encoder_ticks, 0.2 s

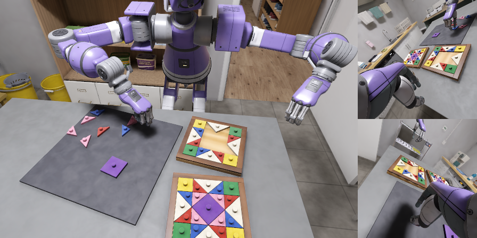R joints 117 62 -89 124 88 -52 -2, 444 -112 67, 1 1 -100, 45 89 1, 14, tips 15 26 125, 15 67 126, 6 44 74, -10 40 66. L joints 31 82 20 102 104 -78 -29, 446 404 151, 0 0 -100, -76 65 0, 25, tips 15 -27 124, 21 -67 125, 4 -67 125, -12 -67 122. Torso joints 366. Base. Camera 1040 86 638, -74 -8 -67, -11 99 1
3380,2753,1037,3461,3050,1459,2030,14,15,26,125,15,67,126,6,44,74,-10,40,66,2404,2977,2272,3213,3231,1155,1720,25,15,-27,124,21,-67,125,4,-67,125,-12,-67,122,366,0,0,2048

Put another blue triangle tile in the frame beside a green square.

3385,2810,1030,3414,3183,1444,1810,14,15,27,125,15,67,126,6,43,75,-10,40,65,2405,2979,2271,3213,3232,1156,1720,25,15,-27,124,21,-67,125,4,-66,125,-12,-67,122,365,0,0,2048
